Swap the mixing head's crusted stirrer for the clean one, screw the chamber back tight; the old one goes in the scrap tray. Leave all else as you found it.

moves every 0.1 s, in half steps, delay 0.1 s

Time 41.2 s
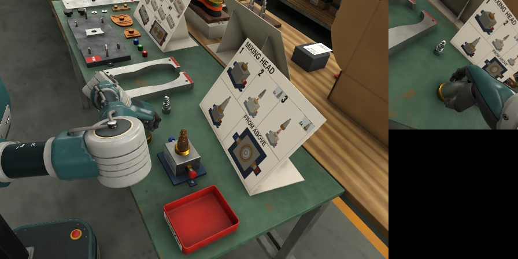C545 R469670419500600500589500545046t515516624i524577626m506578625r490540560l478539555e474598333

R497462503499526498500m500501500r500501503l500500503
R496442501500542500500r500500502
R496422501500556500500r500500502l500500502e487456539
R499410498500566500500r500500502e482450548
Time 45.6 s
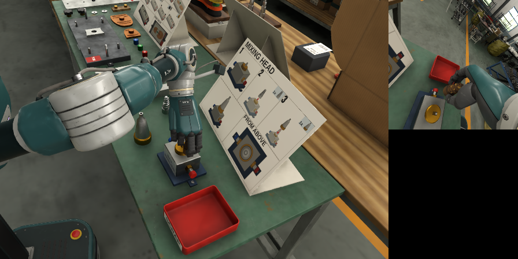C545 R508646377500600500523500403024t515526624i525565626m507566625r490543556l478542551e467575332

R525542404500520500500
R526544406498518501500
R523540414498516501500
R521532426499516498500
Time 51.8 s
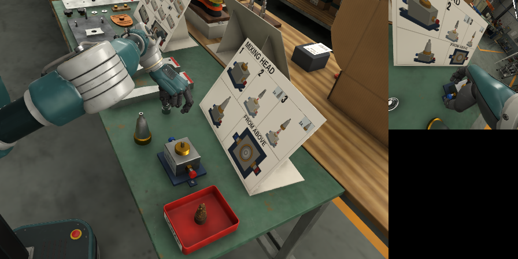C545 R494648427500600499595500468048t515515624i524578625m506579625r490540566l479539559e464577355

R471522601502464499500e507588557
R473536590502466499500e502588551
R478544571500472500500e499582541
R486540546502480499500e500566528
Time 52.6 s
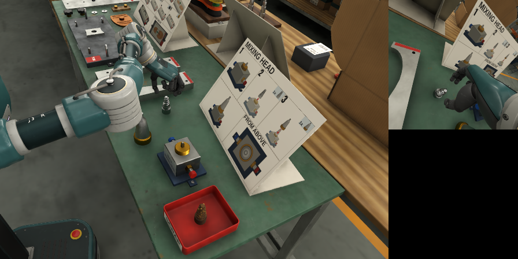C545 R487658455500600499600500503048t515515624i524578625m506579625r490540566l479539559e465604370

hold
R497500499
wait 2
R499500496
hold
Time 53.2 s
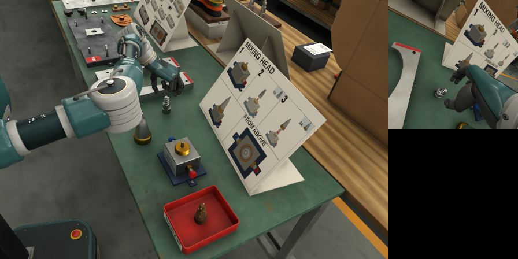C545 R487658455500600500600500503048t515515624i524578625m506579625r490540566l479539559e465604370

hold
hold
R498506501t500501500
R497516503t501507500i500497500m500497500r500500499e500522504
R496532506t500502500i500498500m500498500r499500500e500540504
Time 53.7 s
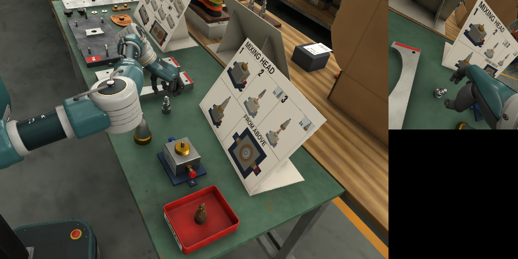C545 R487658454500600500600500503048t515515624i524578625m506579625r490540566l479539559e466604370

R497542508t500506500i500497500m500497500r500500499e498546507
R497552508t499500500r500500501
R496556506t500505499i500497499m500497499r501500500e496544506
R497554503t500499500i500499500m500499500e495554504
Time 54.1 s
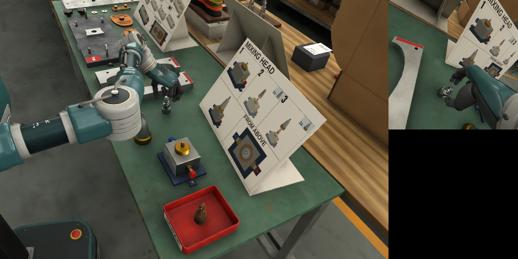C545 R486666456500600500600500503040t515520624i524575625m506576625r490540566l479539559e465612371

R500544500t500501500i500498500m500498500
R499532498t500503500i500497500m500496500r499500500
R497520499t500504500i500496500m500495500
R497510499t500504500i500496500m500495500
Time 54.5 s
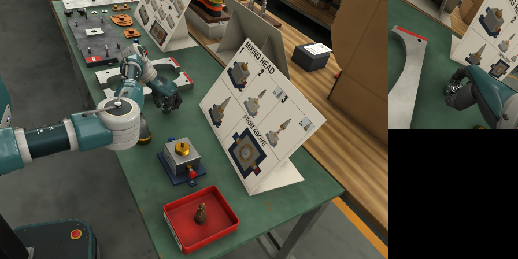C545 R486676456500600500600500503035t515522624i524572625m506573625r490540566l479539559e464620372

Rt500503500i500496500m501496500
Rt500503500i500496500m501495500
Rt500499500i500496500m500501500
Rt500501500i500501500m500499500
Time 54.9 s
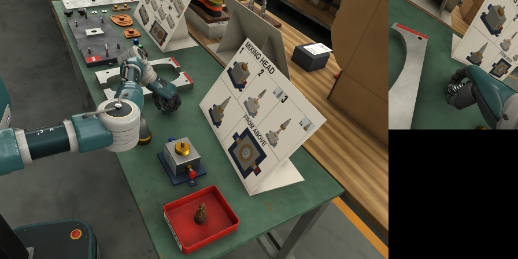C545 R486677456500600500600500503028t515525624i524568625m507568625r490540566l479539559e464621372

Rt501509498i499498499m500496498r500500499l500500499
Rt501517495i499494498m500492497r500500497l500500497
Rt501515496
Ri499493499m499492498r500500497l501500497
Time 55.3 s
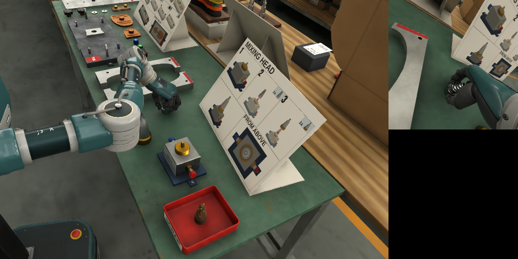C545 R486677456500600500600500503025t515527624i524567625m507568625r490540564l479539557e464621372

Rt501514497r500500497l501501498
Rl501501498
Rt501515496i499493498m500492497r500500497l500500498
R497496499t501516496l500500498
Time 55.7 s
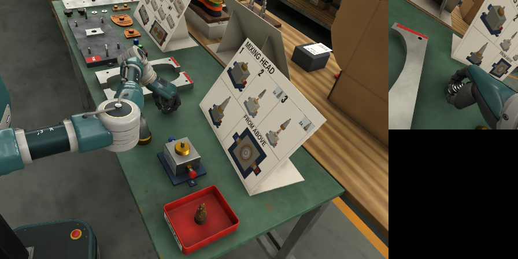C545 R486677456500600500600500503025t515527624i523567625m506567625r490540561l479540555e464621372

R497488499m500491497r500501497l500500498
R498472501t501517495i499493498l500501498
R499450498i499492498r500501498l500501498
R499428496500502500500r500501499
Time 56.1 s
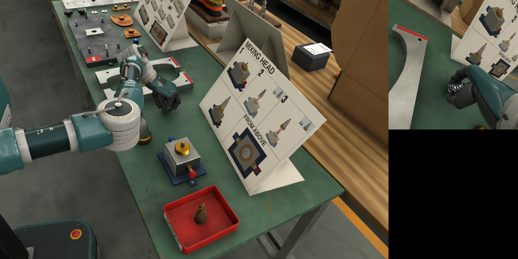C545 R486675456500600500600500503025t515527624i523566625m506567625r490540558l478541552e464620372

R502416484500508500500t501520494i499491497m500490496r500501499l500501499e507452491
R506410470500514500500r500501499
R512412448500524500500r500501499e513434472
R516418431500534500500r500502499e512422463
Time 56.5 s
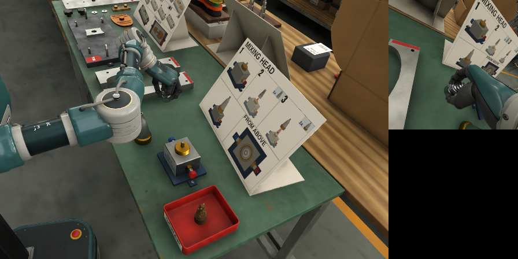C545 R487659454500600500600500498024t515527624i523566625m506567625r490542557l478542551e466611370

R522436412499540498500e514426452
R525454403500542500500e517454444
R529474392498542501500e516456431
R531490387498542501500e510444427
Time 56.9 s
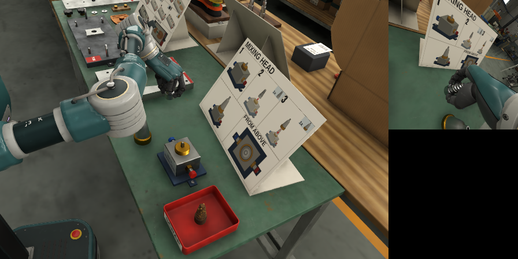C545 R491646438501600501596499473024t515527624i523566625m506567625r490543556l478542551e469598360

R530498383498542501500e505440425
R528498384500542500500e500444429
R528502390500540500500e499458432
R526504400498534501500e503480435
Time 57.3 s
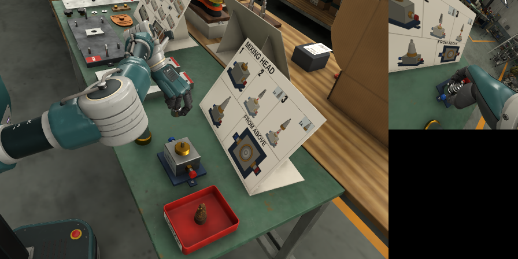C545 R498645415500600500584500446024t515527624i523566625m506567625r490543556l478542551e470587345

R520510419498522501500e504496445
R515514439498514501500e500494457
R509512462e496488474
R505508479e495488487
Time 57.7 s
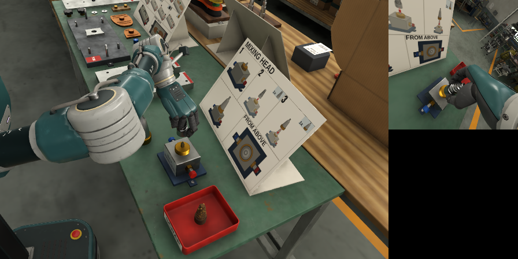C545 R503647397500600500574500432024t515527624i523566625m506567625r490543556l478542551e471584333

Re496490495
hold
R498498501
hold
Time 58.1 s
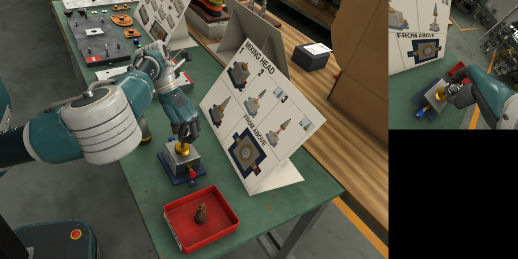C545 R503648394500600500573500432024t515527624i523566625m506567625r490543556l478542551e470581332

hold
R496502501
R495508504
R495514504
R495516504
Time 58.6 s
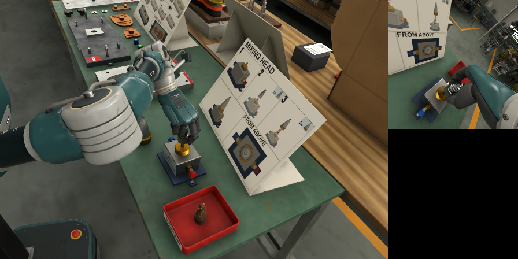C545 R503649394500600500573500432024t515527624i523566625m506567625r490543556l478542551e470582332

R496516501
R496514501
R498510501
R499506503
